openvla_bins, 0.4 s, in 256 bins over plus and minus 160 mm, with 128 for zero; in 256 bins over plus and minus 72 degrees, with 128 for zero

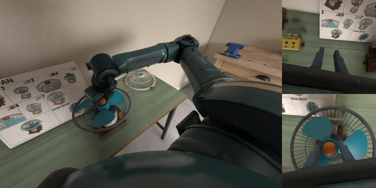R -181 26 436, -38 47 80, 55 -58 60, 49. L -514 113 229, -28 28 92, 86 -35 37, 27. Base. Head -38 43. Camera 506, 0 -73 -69

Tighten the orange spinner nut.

129 129 128 114 143 113 113 128 128 128 128 128 128 62 128 128 128 128 128
